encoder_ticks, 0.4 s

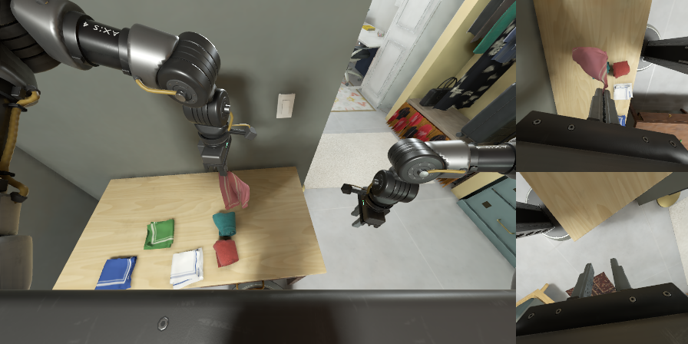R joints 94 55 -118 132 -70 -14 89, 363 -340 1058, 0 0 -100, 97 -26 0, 31. L joints 116 15 -108 117 -69 18 97, 441 102 1228, 0 1 -100, -100 9 0, 2. Torso joints 940. Base. Head 0 52. Camera 125 0 1629, 61 0 -79, 0 -100 0
3114,2669,711,3548,1256,1884,3061,31,3370,2216,819,3384,1264,2248,3147,2,940,0,0,2048,2048,2641

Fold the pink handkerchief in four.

3115,2671,710,3554,1255,1880,3065,31,3372,2217,821,3391,1264,2247,3152,0,940,0,0,2048,2048,2641
